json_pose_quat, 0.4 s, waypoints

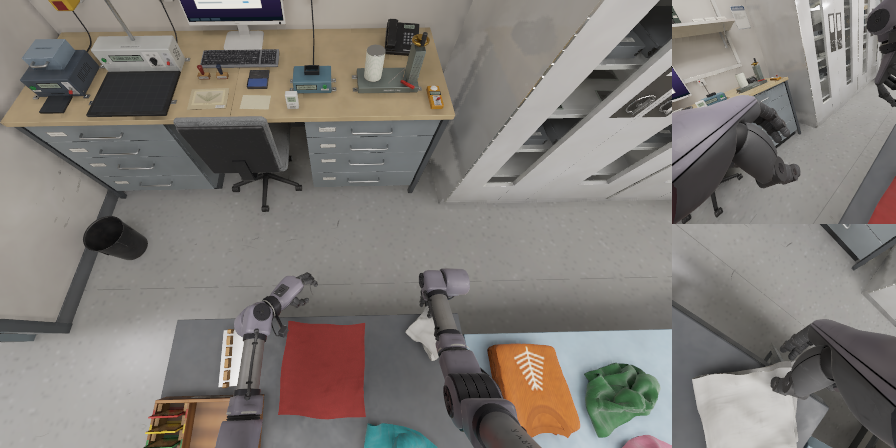R 305 -336 805, -71 1 -71, 71 -1 -71, 44, tips 17 34 125, 25 95 127, 5 91 126, -11 41 66, -27 38 60. L 374 82 890, 8 -47 -88, -86 42 -30, 43, tips 15 -18 124, 23 -76 125, 5 -76 125, -11 -40 66, -27 -37 59. Base. Camera 220 -2 1777, 41 -1 -91, -3 -100 0
{"right": {"position": [0.305, -0.336, 0.805], "rotation": [0.272, -0.657, -0.650, 0.268], "gripper": 0.044, "thumb": [0.017, 0.034, 0.125], "index": [0.025, 0.095, 0.127], "middle": [0.005, 0.091, 0.126], "ring": [-0.011, 0.041, 0.066], "little": [-0.027, 0.038, 0.060]}, "left": {"position": [0.374, 0.082, 0.890], "rotation": [0.085, 0.489, -0.837, 0.230], "gripper": 0.043, "thumb": [0.015, -0.018, 0.124], "index": [0.023, -0.076, 0.125], "middle": [0.005, -0.076, 0.125], "ring": [-0.011, -0.040, 0.066], "little": [-0.027, -0.037, 0.059]}, "base": [0.000, 0.000, 0.000]}

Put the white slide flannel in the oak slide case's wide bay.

{"right": {"position": [0.305, -0.336, 0.804], "gripper": 0.029, "thumb": [0.017, 0.035, 0.124], "index": [0.023, 0.078, 0.128], "middle": [0.005, 0.077, 0.126], "ring": [-0.011, 0.041, 0.065], "little": [-0.027, 0.037, 0.059]}, "left": {"position": [0.374, 0.083, 0.889], "rotation": [0.086, 0.489, -0.837, 0.230], "index": [0.024, -0.076, 0.125], "ring": [-0.012, -0.040, 0.065]}}
